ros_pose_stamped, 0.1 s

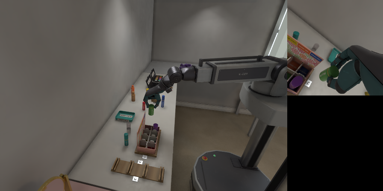R 681 134 936, 0 -1 -100, 100 -8 0, 27, tips 15 26 121, 24 68 123, 6 68 122, -9 30 74, -18 32 66. Base. Camera 602 887 1391, 15 -88 -46, -98 -18 2
pose: {position: {x: 0.6810, y: 0.1338, z: 0.9360}, orientation: {x: 0.736, y: 0.677, z: -0.004, w: 0.005}}
gripper: {position: 0.0273}
thumb: {thumb_x: 0.0152, thumb_y: 0.0256, thumb_z: 0.1214}
index: {index_x: 0.0238, index_y: 0.0679, index_z: 0.1227}
middle: {middle_x: 0.0064, middle_y: 0.0679, middle_z: 0.1224}
ring: {ring_x: -0.0086, ring_y: 0.0303, ring_z: 0.0737}
little: {little_x: -0.0178, little_y: 0.0315, little_z: 0.0660}
base: {forward: 0.0000, left: 0.0000, turn_left: 0.000}

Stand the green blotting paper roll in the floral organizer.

pose: {position: {x: 0.6630, y: 0.1851, z: 0.9330}, orientation: {x: 0.730, y: 0.683, z: -0.002, w: 0.002}}
gripper: {position: 0.0125}
thumb: {thumb_x: 0.0151, thumb_y: 0.0286, thumb_z: 0.1206}
index: {index_x: 0.0236, index_y: 0.0662, index_z: 0.1224}
middle: {middle_x: 0.0064, middle_y: 0.0673, middle_z: 0.1221}
ring: {ring_x: -0.0088, ring_y: 0.0302, ring_z: 0.0725}
little: {little_x: -0.0170, little_y: 0.0317, little_z: 0.0664}
base: {forward: 0.0000, left: 0.0002, turn_left: 0.000}
